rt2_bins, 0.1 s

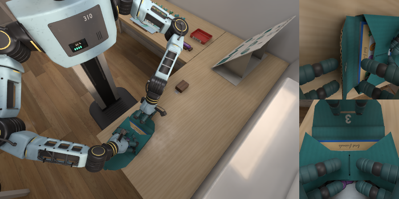R 469 -83 18, -12 69 -71, 99 17 0, 18, tips 19 -17 109, 19 17 109, -19 17 109, -19 -17 109. L 451 13 32, 8 -46 -88, 15 -87 47, 28, tips 19 22 109, 19 -22 109, -19 -22 109, -19 22 110. Base. Camera 658 -130 694, -37 33 -87, 66 75 0

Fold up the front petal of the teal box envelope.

0 129 121 137 128 128 128 193 128 122 129 128 135 129 128 136 128 128 121 128 128 127 136 138 127 123 195 128 121 127 128 136 128 128 136 128 128 121 128 128 128 128
